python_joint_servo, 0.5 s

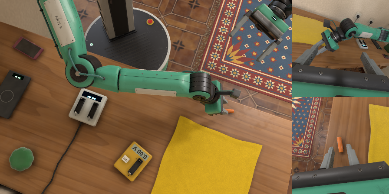R joints 61 6 -71 71 -124 57 -2, 701 142 53, 34 50 -80, 87 -49 6, 32. L joints 23 47 -10 111 -77 63 -26, 578 232 242, 35 -88 -32, -86 -44 27, 110. Torso joints 592. Camera 814 -226 954, -28 13 -95, 41 91 0
right.servo_j([1.073, 0.105, -1.242, 1.244, -2.167, 0.994, -0.030])
right.gripper.move(0.032)
left.servo_j([0.400, 0.820, -0.176, 1.943, -1.350, 1.096, -0.456])
left.gripper.move(0.110)
torso.move(0.592)

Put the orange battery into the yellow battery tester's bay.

right.servo_j([1.054, 0.034, -1.258, 1.112, -2.173, 0.927, -0.078])
